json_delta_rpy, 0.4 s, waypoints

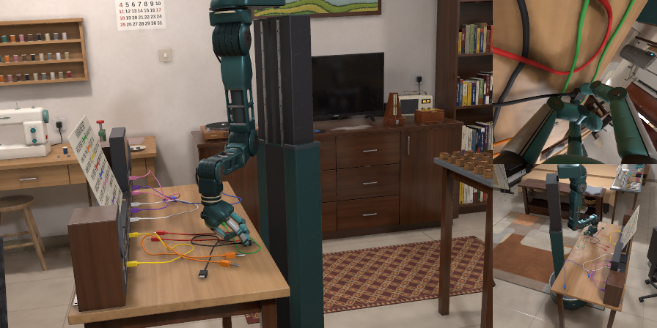R 171 147 11, -48 37 -80, -63 49 60, 27, tips 0 29 107, 16 9 150, -16 9 150. Base. Camera 1009 1494 628, -53 -82 -23, -83 55 -5

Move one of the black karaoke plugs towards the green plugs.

{"arm": {"position": {"x": 0.5, "y": -0.1, "z": 0.1}, "rotation": {"roll": -0.1, "pitch": -0.1, "yaw": -0.6}, "grip": 0.19, "thumb": {"thumb_x": 0.0, "thumb_y": -0.1, "thumb_z": -0.5}, "index": {"index_x": 4.5, "index_y": 2.5, "index_z": -2.0}, "middle": {"middle_x": -5.0, "middle_y": 2.5, "middle_z": -2.0}}, "base": {"forward": -0.1, "left": 0.1, "turn_left": 0.0}}
